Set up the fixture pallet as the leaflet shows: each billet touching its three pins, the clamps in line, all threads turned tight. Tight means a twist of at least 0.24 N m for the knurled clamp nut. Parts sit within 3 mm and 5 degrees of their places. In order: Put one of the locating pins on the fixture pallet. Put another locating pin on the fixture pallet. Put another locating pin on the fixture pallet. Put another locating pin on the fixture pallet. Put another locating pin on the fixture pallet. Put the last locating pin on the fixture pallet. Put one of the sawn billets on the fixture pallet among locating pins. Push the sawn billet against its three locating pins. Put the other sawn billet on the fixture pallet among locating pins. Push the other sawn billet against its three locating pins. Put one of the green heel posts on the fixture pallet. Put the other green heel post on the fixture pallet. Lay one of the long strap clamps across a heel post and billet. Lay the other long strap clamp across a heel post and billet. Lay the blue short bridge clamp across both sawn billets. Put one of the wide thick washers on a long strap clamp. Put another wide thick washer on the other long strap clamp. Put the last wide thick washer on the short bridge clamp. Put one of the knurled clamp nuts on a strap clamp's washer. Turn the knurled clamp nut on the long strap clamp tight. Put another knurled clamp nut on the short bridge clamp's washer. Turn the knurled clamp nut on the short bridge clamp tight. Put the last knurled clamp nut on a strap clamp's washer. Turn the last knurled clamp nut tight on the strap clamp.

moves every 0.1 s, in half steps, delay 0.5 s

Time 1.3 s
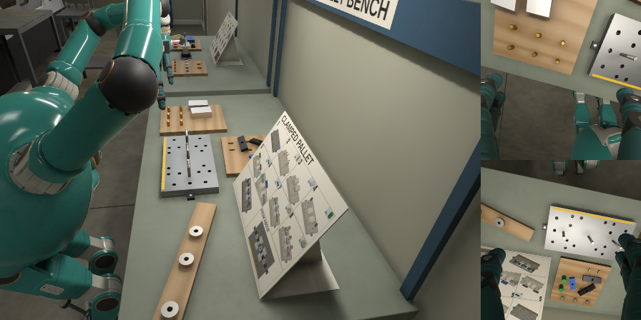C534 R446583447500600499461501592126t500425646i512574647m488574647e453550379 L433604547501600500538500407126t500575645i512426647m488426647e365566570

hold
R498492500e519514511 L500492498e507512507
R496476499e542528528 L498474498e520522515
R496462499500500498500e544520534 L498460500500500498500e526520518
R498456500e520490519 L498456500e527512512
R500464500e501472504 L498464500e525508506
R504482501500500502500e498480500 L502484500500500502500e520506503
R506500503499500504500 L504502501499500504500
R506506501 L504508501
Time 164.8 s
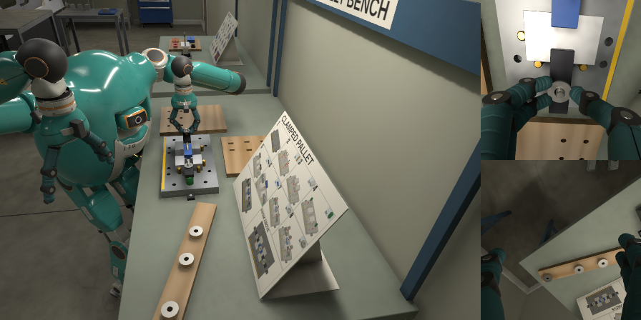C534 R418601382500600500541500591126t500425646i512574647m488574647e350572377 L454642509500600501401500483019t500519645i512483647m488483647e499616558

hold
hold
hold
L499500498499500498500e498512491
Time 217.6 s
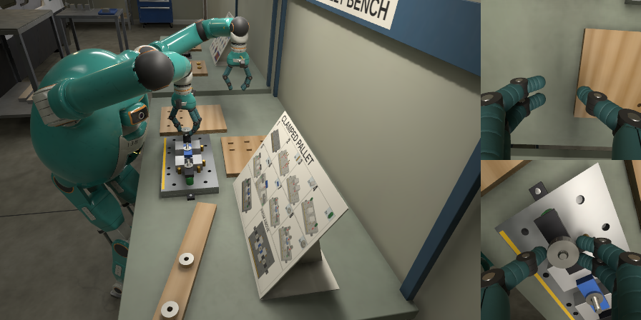C534 R453643507500600500599500490035t500474645i512526646m488526647e450565436 L501621565500600500401500485036t500528646i512474646m488474647e462580626

R503502501499390498500
R503502501500390500500
R503500501500388500500e505520497
R502500499499388498500
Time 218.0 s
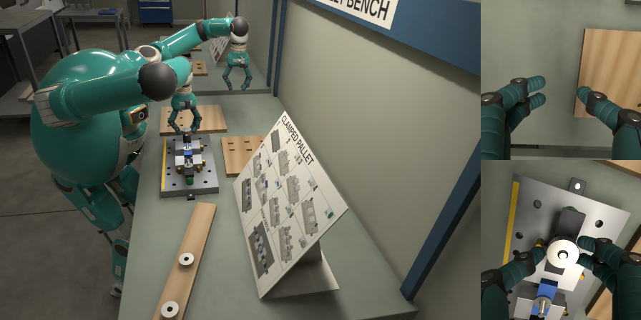C534 R454643507500600500581500558037t500472645i512527646m488527647e451569434 L501621565500600500401500485036t500528646i512474646m488474647e462580626

R503500501499390498500
R501500502500390500500e504518500
R501500502500388500500
R501500502500388500500
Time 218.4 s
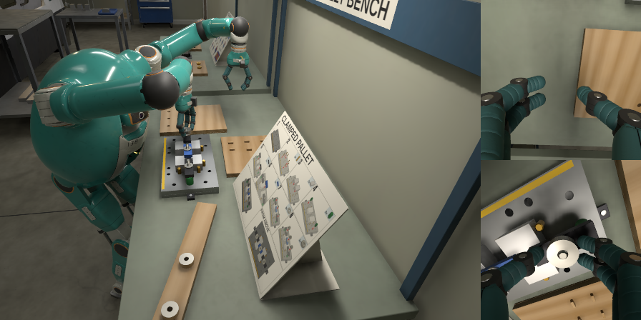C534 R454643507500600500513500599038t500472645i512527646m488527647e453575433 L501621565500600500401500485036t500528646i512474646m488474647e462580626

R501500502502390499500e503514501
R499500503502390499500
R499500503499388498500
R499500503499388498500
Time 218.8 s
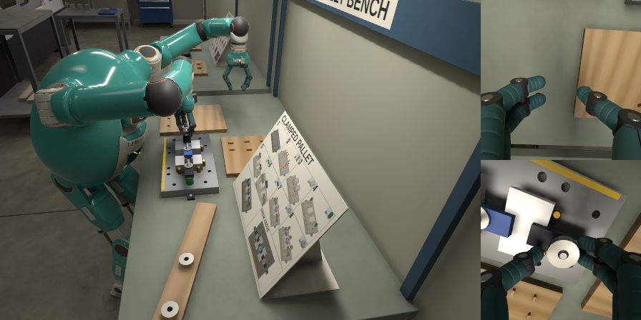C534 R454643507500600500436500577038t500472645i512527646m488527647e454579433 L501621565500600500401500485036t500528646i512474646m488474647e462580626

R499500503502388499500e502514503
R498502501500396500500
R498500501500434500500
R500500500500476500500
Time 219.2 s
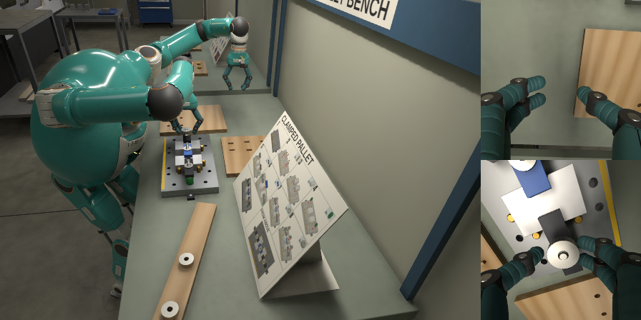C534 R455643507499600501400499506038t500472645i512527646m488527647e455583433 L501621565500600500401500485036t500528646i512474646m488474647e462581626

R500500500
hold
Rt500504500i500496500m500496500
Ri500495500m500495500
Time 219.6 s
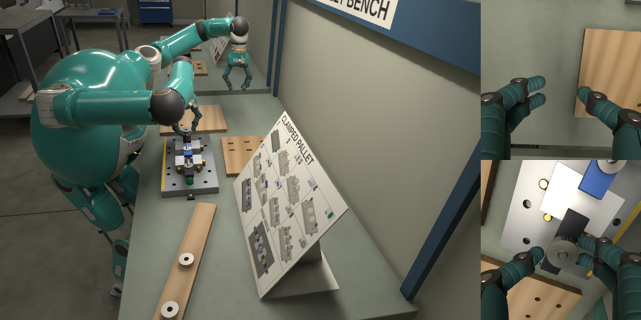C534 R454643508500600500427500432038t500472645i512527646m488527647e455586433 L501621565500600500401500485036t500528646i512474646m488474647e462580626

Rt500504500m500495500
Rt500504500i500495500m500495500
Rt500504500i500501500m500500499
Rt500506498i500495498m500495498
Rt500513496i500489497m500489497
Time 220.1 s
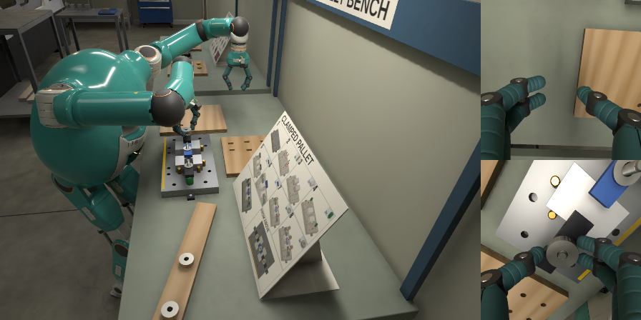C534 R454643508500600500434500425033t500474645i512524646m488524647e455587434 L501621565500600500401500485036t500528646i512474646m488474647e462580626

Rt500518493i500484495m500484495
R500500500500508500500
R502500499500546500500t500518493i500485495m500484495
R502500499500590500500e497484499
R502500499500612500500
R503498498500616500500
R502500496500616500500e496480498
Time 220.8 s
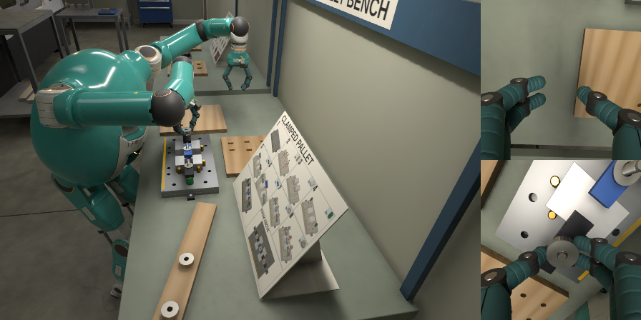C534 R454643508500600500434500425027t500478645i512521646m488522646e455587434 L501621565500600500401500485036t500528646i512474646m488474647e462580626

R502500496500616500500
R501498497500618500500
R501498497501618502500e494480499
R500500496501616502500
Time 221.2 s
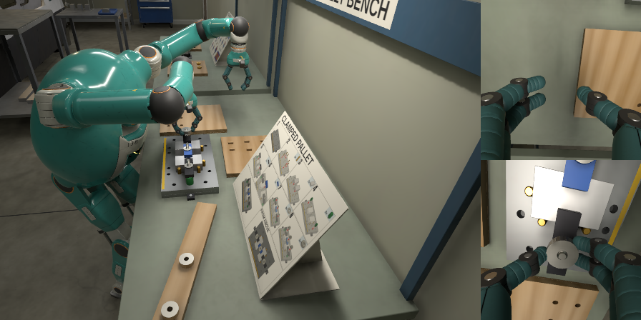C534 R454643508500600500405500470027t500478645i512521646m488522646e455584433 L501621565500600500401500485036t500528646i512474646m488474647e462580626

R500500496498616501500
R500500496498616501500e495476503
R498498497500616500500
R498498497500616500500
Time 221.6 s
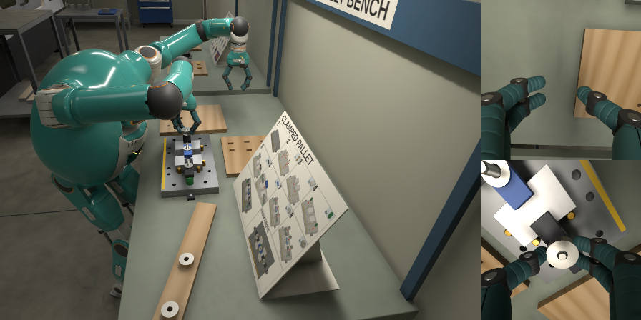C534 R454643507500600500415500553027t500478645i512521646m488522646e454581433 L501621565500600500401500485036t500528646i512474646m488474647e462581626

R498500497501616502500e493476504
R497500499501618502500
R497498499499618503500
R497498499499616503500e493474507
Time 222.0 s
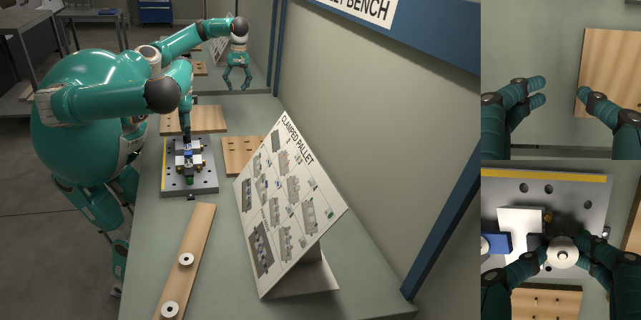C534 R454643507500600500485500599027t500478645i512521646m488522646e453576433 L501621565500600500401500485036t500528646i512474646m488474647e462580626

R498500501500616500500
R498500501500616500500e489470509
R498498501501616502500
R498498501501616502500
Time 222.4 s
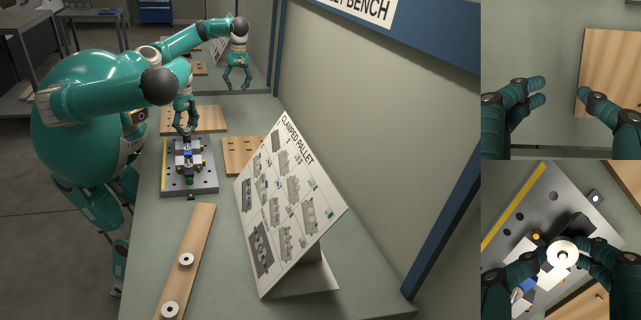C534 R454643507500600501565499576027t500478645i512521646m488522646e452571433 L501621565500600500401500485036t500528646i512474646m488474647e462581626

R499500503498610501500e490470511
R499498503498570501500
R498498501500526500500
hold
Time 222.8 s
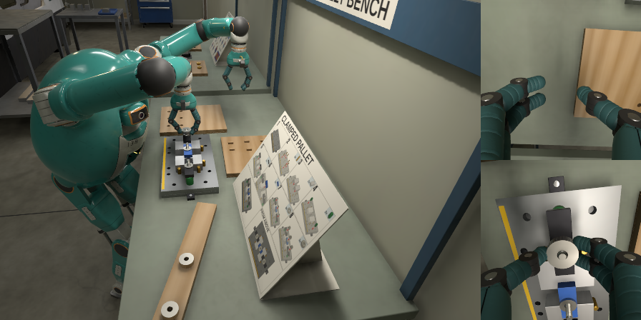C534 R453643507500600500600500490027t500478645i512521646m488522646e450565436 L501621565500600500401500485036t500528646i512474646m488474647e462580626

hold
R498498501500498500500t500514495i500489496m500488496
R498498501500492500500t500505499i500496499m500496499
R498498501500476500500t500499500i500501500m500501500
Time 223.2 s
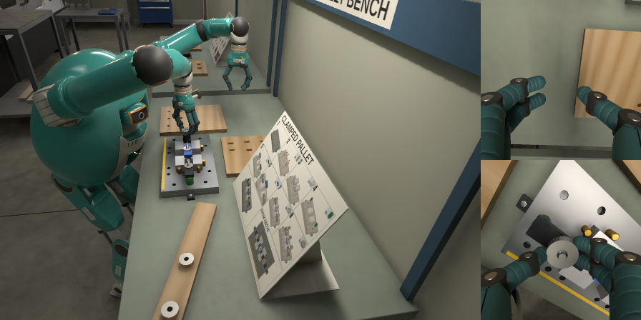C534 R454643508500600500575500434027t500478645i512521646m488522646e449561438 L501621565500600500401500485036t500528646i512474646m488474647e462580626

R499500498500454500500t500498500i500502500m500502500
R499500498500424500500t500497500i500502500m500503500
R499500498500398500500t500497500i500502500m500503500e508524490
R501500497500388500500
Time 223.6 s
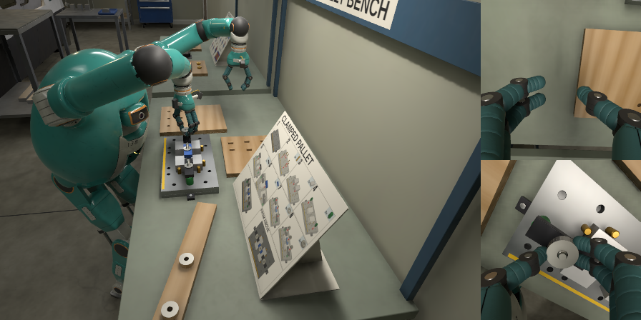C534 R453643508500600500575500434027t500478645i512522646m488522646e449561438 L501621565500600500401500485036t500528646i512474646m488474647e462580626

R501500497500386500500i500501500e507522489
R502500496500384500500t500499500i500501500
R502500496499384498500t500499500i500501500
R502500499500384500500t500499500i500501500
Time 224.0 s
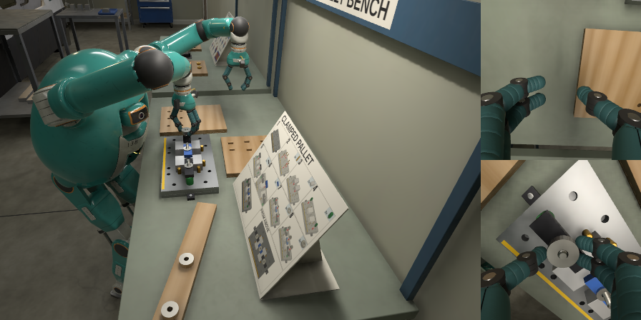C534 R453643507500600500593500462032t500475645i512525647m488525647e450564436 L501621565500600500401500485036t500528646i512474646m488474647e462580626

R502502499500384500500t500499500e506522494
R502502499500384500500t500499500
R503500501501384497500
R503500501499386498500e505520497
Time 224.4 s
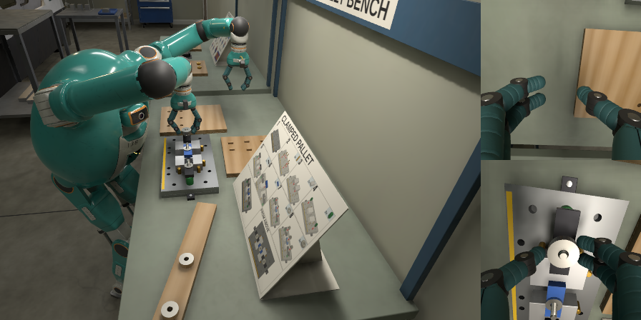C534 R453643507500600500590500544036t500473645i512526647m488527647e451569434 L501621565500600500401500485036t500528646i512474646m488474647e462581626

R503500501500386500500
R503500501500384500500
R501500502500384500500e504516500
R501500502499386498500
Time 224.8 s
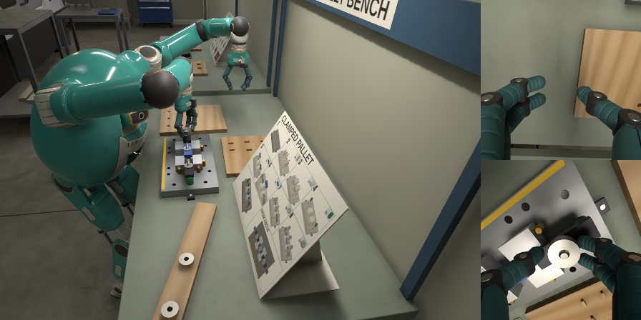C534 R454643507499600500526500597038t500472645i512527647m488527647e453574433 L501621565500600500401500485036t500528646i512474646m488474647e462580626

R502500503501384497500
R500500504502384499500e503516501
R499500503500392500500
R501500502499432498500
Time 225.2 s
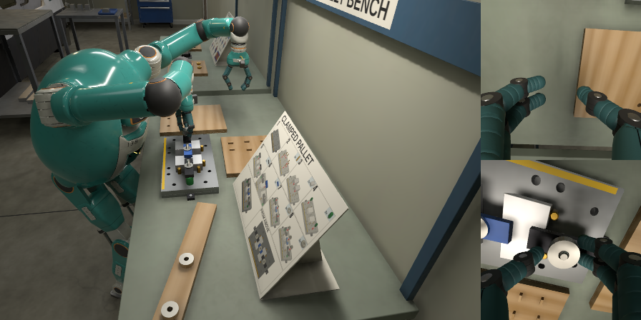C534 R454643507499600500444499583038t500472645i512527647m488527647e454580432 L501621565500600500401500485036t500528646i512474646m488474647e462580626

hold
R500500500500496500500
hold
hold
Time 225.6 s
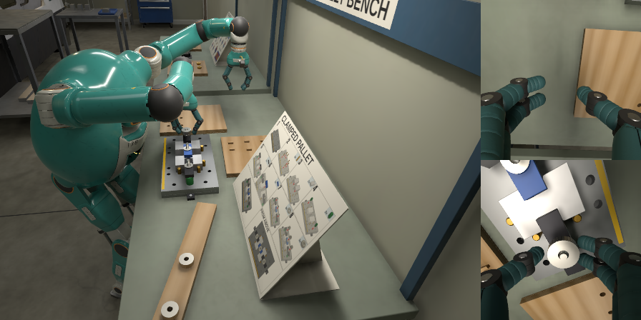C534 R455643507500600501401500513038t500472645i512527647m488527647e455583433 L501621565500600500401500485036t500528646i512474646m488474647e462581626

R497500499
R494500499
hold
hold
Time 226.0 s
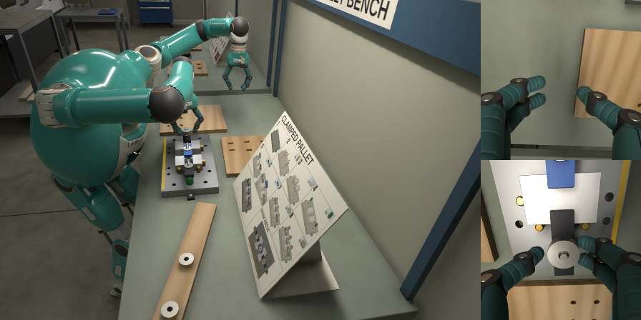C534 R455643508500600500402500482038t500472645i512527647m488527647e455584433 L501621565500600500401500485036t500528646i512474646m488474647e462580626

hold
Rt500505500i500495500m500495500
hold
Rt500505500i500495500m500495500
Rt500499500i500495500m500495500
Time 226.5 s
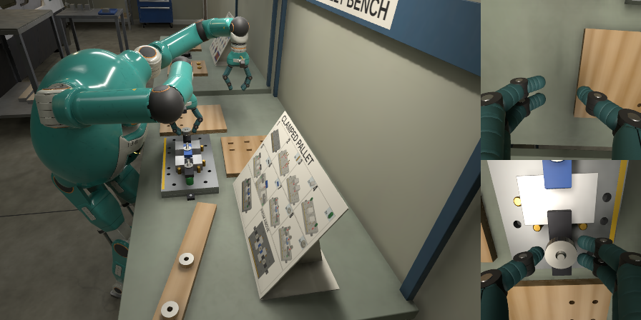C534 R454643507500600500402500482038t500472645i512527647m488527647e455584433 L501621565500600500401500485036t500528646i512474646m488474647e462580626

Ri500495500m500495500
Rt500505499i500497499m500497499
Rt500516495i500491497m500492497
Rt500524491i500485494m500486494
R500500500500522500500t500525490i500483493m500483493
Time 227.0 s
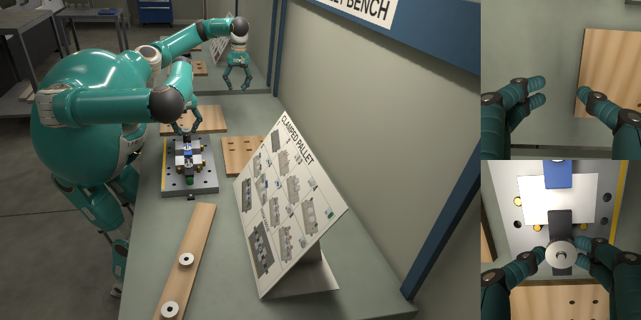C534 R454643507500600500402500482030t500475646i512523647m488522647e455584433 L501621565500600500401500485036t500528646i512474646m488474647e462580626

R500500500500560500500i500482493
R499500498500586500500m500483494e497484499
R499498498501596502500
R499498498501596502500
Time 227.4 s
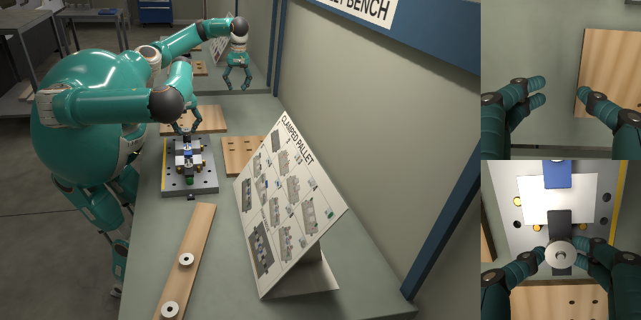C534 R454643507500600500402500482028t500476645i512521647m488520647e455584433 L501621565500600500401500485036t500528646i512474646m488474647e462580626

R499500498500596500500e497484502
R499500498498598501500
R499498498499598503500
R499498498501588502500e495482496
